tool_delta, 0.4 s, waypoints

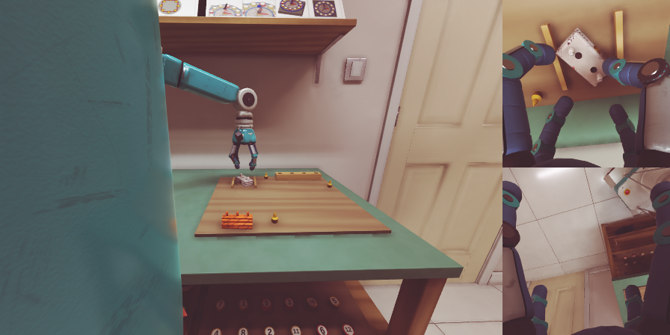R 367 -210 -329, 0 100 0, -51 0 86, 126, tips 0 -73 123, 72 0 123, 0 72 123, -72 0 123. L -24 155 581, 0 100 -1, -80 -1 -60, 43, tips 0 28 123, 43 0 123, 0 -28 123, -43 0 123. Base. Head 60 16. Camera 1036, 0 27 96, 100 0 0

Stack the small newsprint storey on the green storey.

R500500500r500500500 L500500511500500501499t500500500i500500500m500501500r500500500 B500500500 E500500
